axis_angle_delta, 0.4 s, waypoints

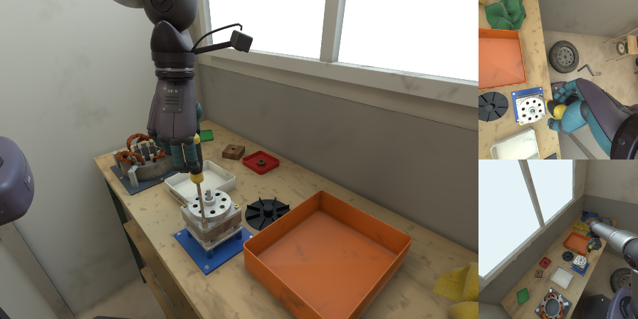R 417 -252 1123, 29 38 -88, -63 -62 -47, 44, tips 15 17 125, 24 76 125, 7 76 125, -10 41 65, -21 39 60. Base. Camera 221 -652 1360, 51 69 -51, 78 -62 -5

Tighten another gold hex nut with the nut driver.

position: 0.2 0.0 0.0; rotation: -0.01 0.00 1.00 65.1; gripper: 4.3; thumb: 0.0 0.0 0.0; index: 0.0 0.0 0.0; middle: 0.0 0.0 0.0; ring: 0.0 0.0 0.0; little: 0.0 0.0 0.0
